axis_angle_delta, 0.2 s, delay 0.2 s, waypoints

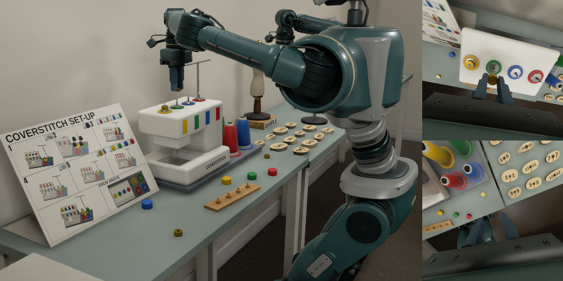R 361 -322 298, 1 0 -100, -18 -98 0, 38. L 554 63 310, 0 1 -100, 0 -100 -1, 21. Base. Camera -335 1295 599, 50 -81 -30, -85 -53 0

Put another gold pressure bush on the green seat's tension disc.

right position: 0.0 0.0 0.0
left position: 0.3 -0.4 -1.3; rotation: -0.99 0.16 -0.01 0.7; gripper: 1.4
base: 0.0 -0.1 0.0
